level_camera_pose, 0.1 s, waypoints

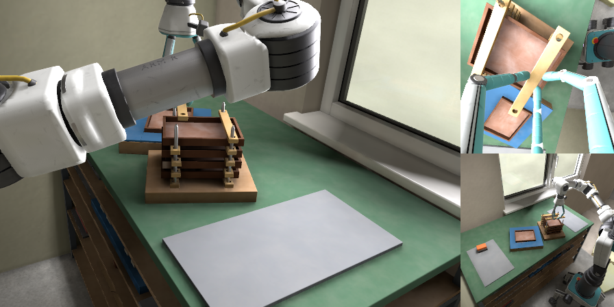R -92 287 832, 1 100 0, -99 1 -15, 22, tips 0 -20 199, 14 8 198, -14 8 198. Base. Camera 1290, 4 44 90, 100 -8 0
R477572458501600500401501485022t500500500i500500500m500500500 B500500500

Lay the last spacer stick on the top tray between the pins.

R474576458501600500401501486007t500508498i500494499m500494499
